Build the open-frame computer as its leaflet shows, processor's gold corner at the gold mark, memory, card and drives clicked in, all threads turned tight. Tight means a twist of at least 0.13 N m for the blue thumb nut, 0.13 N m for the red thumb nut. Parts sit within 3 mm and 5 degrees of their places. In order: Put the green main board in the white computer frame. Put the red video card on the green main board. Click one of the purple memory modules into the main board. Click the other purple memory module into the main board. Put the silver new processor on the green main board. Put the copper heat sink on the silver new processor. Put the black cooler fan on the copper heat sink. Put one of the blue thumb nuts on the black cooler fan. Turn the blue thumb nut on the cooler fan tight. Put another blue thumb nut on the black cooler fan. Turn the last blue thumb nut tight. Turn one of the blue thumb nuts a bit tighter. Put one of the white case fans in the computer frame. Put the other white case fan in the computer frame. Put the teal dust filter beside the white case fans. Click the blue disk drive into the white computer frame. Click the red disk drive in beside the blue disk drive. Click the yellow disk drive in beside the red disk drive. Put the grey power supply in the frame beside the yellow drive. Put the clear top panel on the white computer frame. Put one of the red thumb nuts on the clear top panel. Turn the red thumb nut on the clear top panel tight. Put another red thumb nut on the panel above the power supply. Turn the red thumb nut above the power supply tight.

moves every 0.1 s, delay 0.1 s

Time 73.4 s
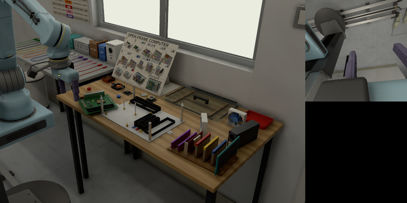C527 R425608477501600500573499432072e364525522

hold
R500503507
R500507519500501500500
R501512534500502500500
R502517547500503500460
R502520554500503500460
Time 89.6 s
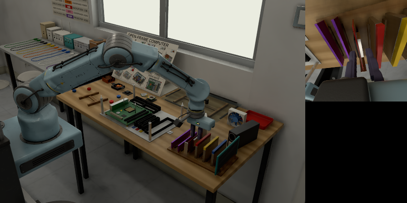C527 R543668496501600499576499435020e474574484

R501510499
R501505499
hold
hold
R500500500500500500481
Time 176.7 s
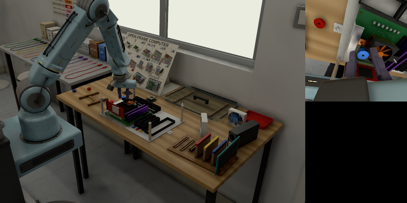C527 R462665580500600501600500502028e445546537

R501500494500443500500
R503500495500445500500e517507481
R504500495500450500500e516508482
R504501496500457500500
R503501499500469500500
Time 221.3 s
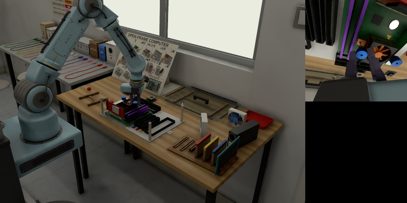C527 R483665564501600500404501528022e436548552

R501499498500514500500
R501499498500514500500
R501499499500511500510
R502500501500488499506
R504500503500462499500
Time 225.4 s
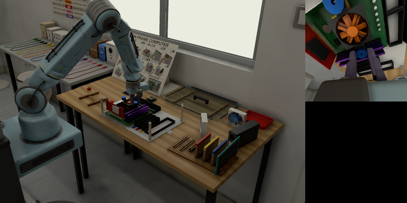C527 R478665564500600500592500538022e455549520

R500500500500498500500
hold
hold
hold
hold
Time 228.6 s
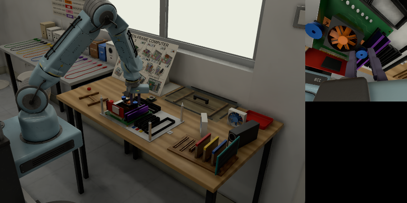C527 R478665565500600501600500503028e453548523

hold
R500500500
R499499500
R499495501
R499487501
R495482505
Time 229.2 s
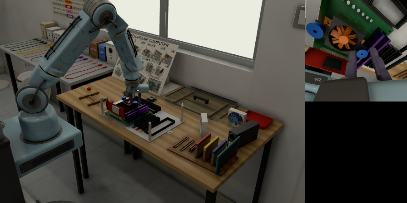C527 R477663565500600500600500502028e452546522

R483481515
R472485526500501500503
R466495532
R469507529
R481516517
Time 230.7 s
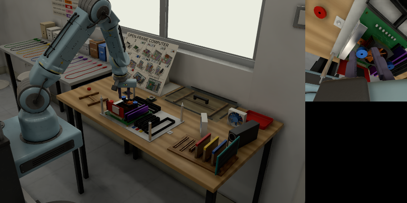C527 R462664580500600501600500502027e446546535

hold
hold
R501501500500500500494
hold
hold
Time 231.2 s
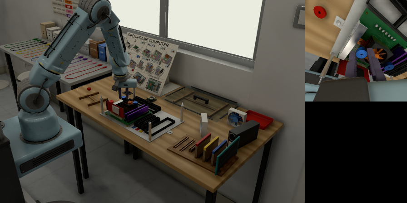C527 R462664580500600501600500503022e446546535

R501501502500525500500
R501501504500550500500
R503501505500559500500
R500500500500500500500
hold
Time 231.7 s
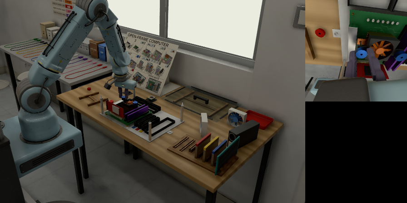C527 R463664581500600501585500447022e443545539

hold
hold
hold
R500500500500500500490
R500501500500503500500
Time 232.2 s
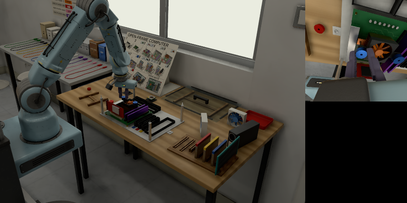C527 R463664581500600501595500468021e444546538

R500501500500505500500
R500501500500507500500
R500501500500508500500
R500501500500507500500
R500501500500505500500
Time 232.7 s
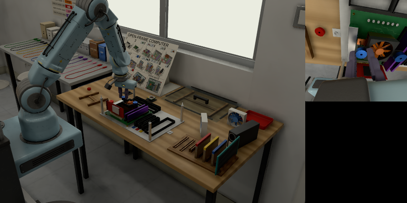C527 R463664581500600501591500459021e443545539

hold
hold
R500501499500501500510
R500501499499501500506
hold
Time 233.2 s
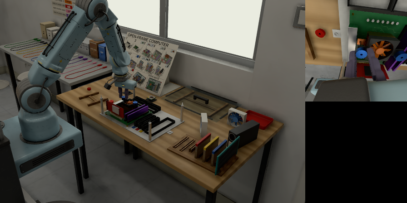C527 R463665581500600501590500457027e443546539

R501500500500501500500
R500500500
R500499501
R499494500
R500486500
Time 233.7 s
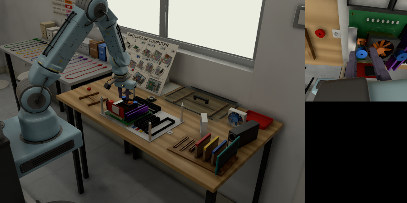C527 R462664581500600501590500456027e442545539

R510481495500499500500
R526481486500498500500
R539487478500497500500
R547494473500496500500
R551499472500495500505
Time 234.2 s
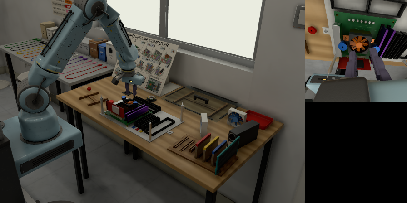C527 R478656572500600500592500460027e446543528

R553500471500494500500
R552500471500494500500e525515475
R552499471500494500500e524516475
R552499471500494500500e522518478
R551500471500493500500e521519481
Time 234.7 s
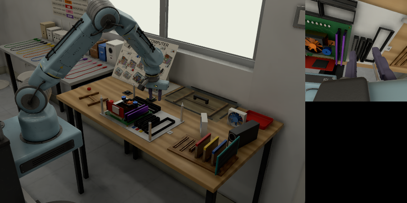C527 R506655556500600500596500471032e459552515

R551500471500493499500e521521482
R552500471500494499500e522523483
R552500471500494500500
R552500471500494500500
R550500472500494499500
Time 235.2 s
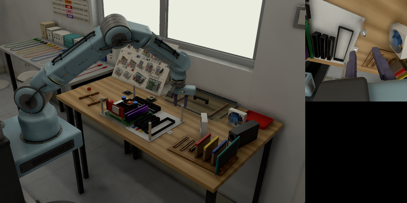C527 R534655540500600500599500483032e471565507

R550500473500495499500
R542500477500497500500
R530500484499498500500
R519501490
R510503495500499499500
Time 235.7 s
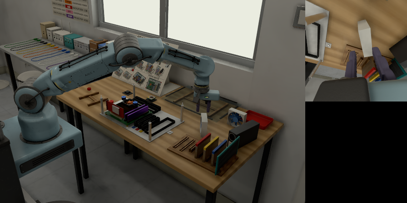C527 R554655529500600500599500489032e479580506

R504503498
hold
hold
hold
R500508500
R499517500
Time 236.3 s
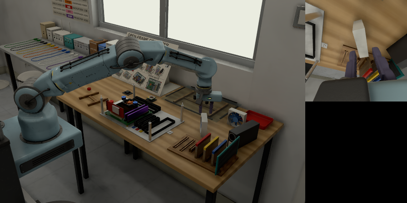C527 R555656529501600500599499489032e480582506

R499521500
R500518500500499500500
R502513500
R502508500
R501504500
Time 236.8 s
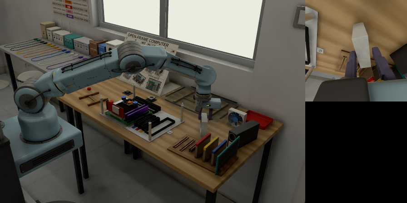C527 R555666529501600500599499490032e482586506

hold
hold
R500500500500500500468
hold
hold
hold
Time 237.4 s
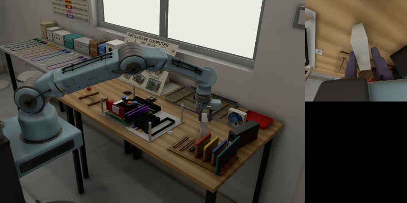C527 R555666529501600500599499490025e482586506

hold
hold
hold
hold
R500489500
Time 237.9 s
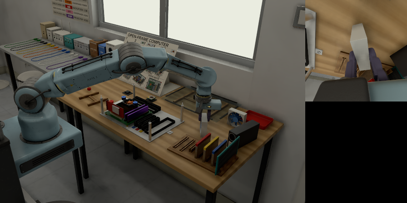C527 R555666529501600500599499490024e482586506

R499476501
R497461502
R494452505500499500500
R487447511500497500500e485469501
R479450517500495501500
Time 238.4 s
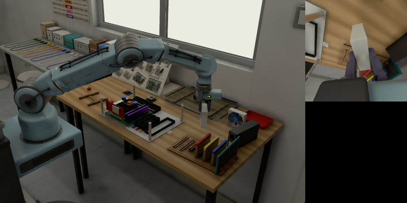C527 R553648530501600500600499491024e477575507

R469463525500492501500
R461479532500489500500
R457493536500486500500
R455502538500483500500
R455507538500482501500
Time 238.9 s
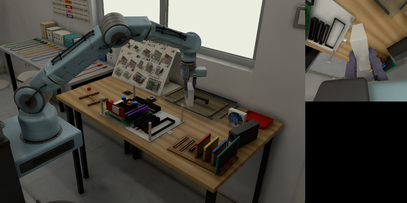C527 R534635546501600500599499511024e465557510

R454508537500481501500
R455507537500481500500e488488508
R454507538500481500500
R455507537500481501500
R455508537500482501500
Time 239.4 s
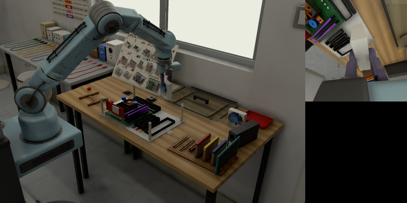C527 R509639567500600500589500546024e458551516

R456509537500483500500
R455511537500484500500
R458518535500487500500
R464526530500490500500
R475531521500494501500
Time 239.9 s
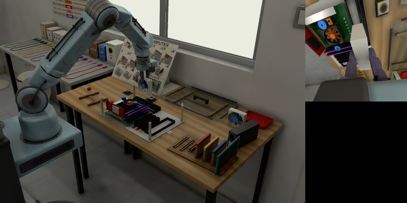C527 R485647587500600499572500569024e455551528

R485531512500497501500
R494523505501499500500
R498514502
hold
R500501500
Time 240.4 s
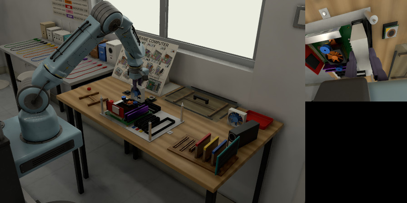C527 R480659592499600500569500572024e457556534

hold
hold
R500500500
R500502500
R500505500500500499500
R500506500
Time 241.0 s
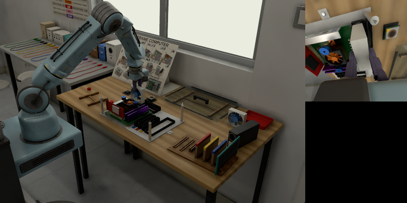C527 R480660592500600500569500572024e457556534

R499505500
R500505500
R500505500
R500506500
R500506500
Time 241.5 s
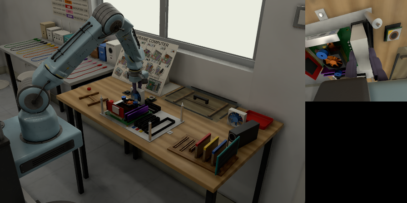C527 R479663592500600500569500572024e458557535

R500505500e504505499
R500504500
hold
R500501500
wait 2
R500501500500500500510
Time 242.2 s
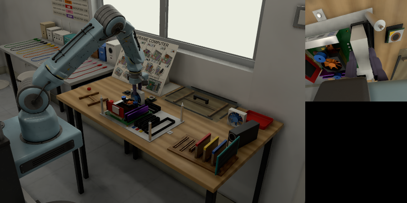C527 R479665592500600500569500572024e459559535

R500501500500500500506
hold
hold
hold
R500499499
R499496499
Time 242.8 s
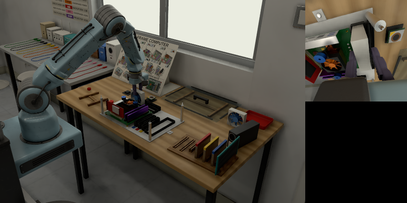C527 R479665592500600500569500572030e459559535

R499488499
R500479500
R502472501
R508470505
R523477512
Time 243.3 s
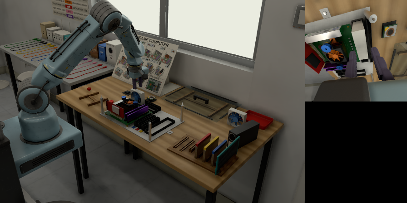C527 R481653592501600500569499572030e456553532

R533487516500501500503
R530496515
R521498511500500500500
R512500507
R506500503
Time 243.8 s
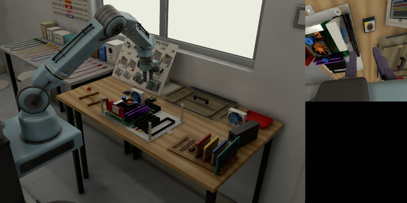C527 R494650599500600500569500572033e460560536

hold
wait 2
B500497500
B500490500
B500481500
B500471499
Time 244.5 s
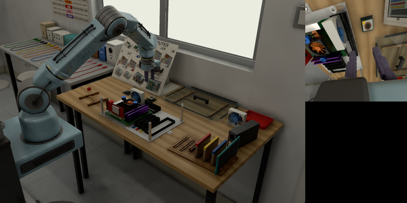C527 R496650597501600500569499572033e463560533

B499463499
B499456499
B500449499
R501501500 B500443499
B499439498
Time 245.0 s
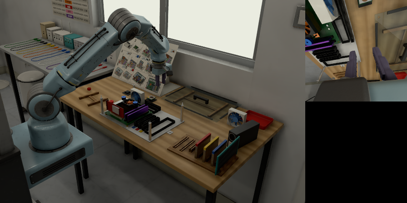C527 R514650581501600500570499572033e481560516

B499435498
B500433498
B500433499
B499434499
B499435499
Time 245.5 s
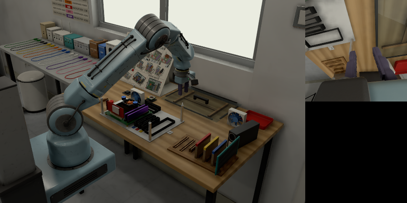C527 R540650556501600500570499571033e508560490

B500439498
B500444498
B500449499
B500455499
B500462499
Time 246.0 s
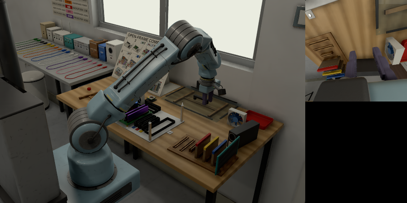C527 R564650534500600500570499571033e530560469

B500470499
B500479500
B500488500
hold
hold
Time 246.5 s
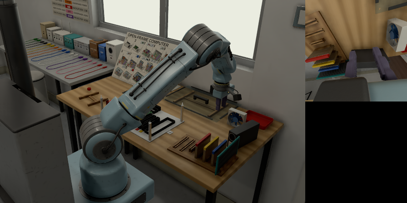C527 R573650525500600500571499571033e538560462

hold
hold
hold
hold
R512503507
R524505515
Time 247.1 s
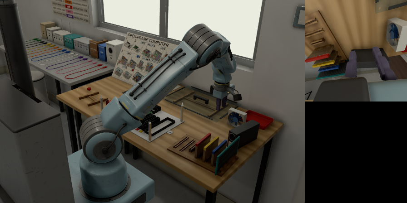C527 R573650525501600500571499571033e538561464

R534509522500499500500
R538508525500498500500
R538509525
R533509521500499500500
R523507514
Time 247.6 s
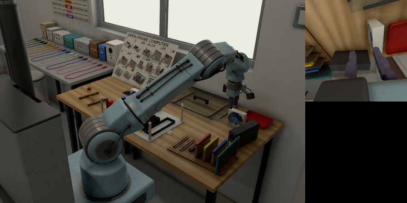C527 R592654537500600500569500572033e544581477

R512505507
R504503503
hold
hold
hold
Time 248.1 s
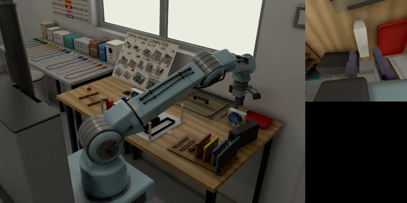C527 R597656540500600500569500572033e545586480

R501509500
R501518500
R500521500
R500516500
R501513501
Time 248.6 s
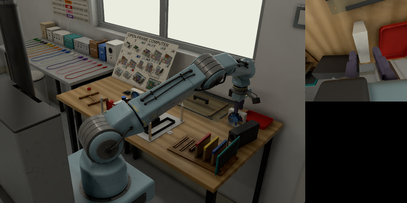C527 R597663540500600500569500572033e546589480

R502509502
R501504501
R500502500
hold
R500500500500501500467
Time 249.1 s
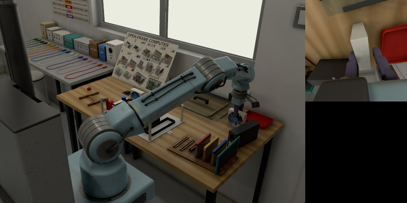C527 R597666541500600500569500572033e547591481

hold
hold
hold
hold
hold
